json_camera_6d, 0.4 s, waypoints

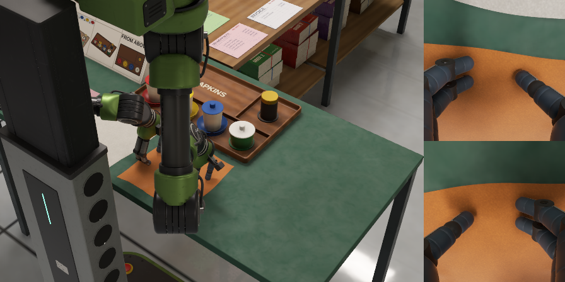R -31 121 1901, 0 74 67, -62 52 -58, 44, tips 0 -31 146, 12 30 147, -12 30 147. L -184 40 1991, -1 74 67, 62 -52 58, 44, tips 0 31 145, 12 -30 147, -12 -30 147. Base. Camera 2168, -1 -74 -67
{"right": {"position": [-0.031, 0.121, 1.901], "rotation": [0.784, 0.416, -0.461, -0.621, 0.524, -0.584], "gripper": 0.044, "thumb": [0.000, -0.031, 0.146], "index": [0.012, 0.030, 0.147], "middle": [-0.012, 0.030, 0.147]}, "left": {"position": [-0.184, 0.040, 1.991], "rotation": [-0.783, -0.419, 0.460, 0.622, -0.521, 0.585], "gripper": 0.044, "thumb": [0.000, 0.031, 0.145], "index": [0.012, -0.030, 0.147], "middle": [-0.012, -0.030, 0.147]}, "base": [0.000, 0.000, 0.000]}

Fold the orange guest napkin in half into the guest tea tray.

{"right": {"position": [-0.031, 0.122, 1.902], "rotation": [0.785, 0.415, -0.461, -0.620, 0.519, -0.589], "gripper": 0.019, "thumb": [0.000, -0.016, 0.142], "index": [0.012, 0.019, 0.145], "middle": [-0.012, 0.019, 0.145]}, "left": {"position": [-0.183, 0.041, 1.992], "rotation": [-0.783, -0.419, 0.460, 0.622, -0.516, 0.589], "gripper": 0.018, "thumb": [0.000, 0.015, 0.141], "index": [0.012, -0.017, 0.144], "middle": [-0.012, -0.017, 0.144]}, "base": [0.000, 0.000, 0.000]}
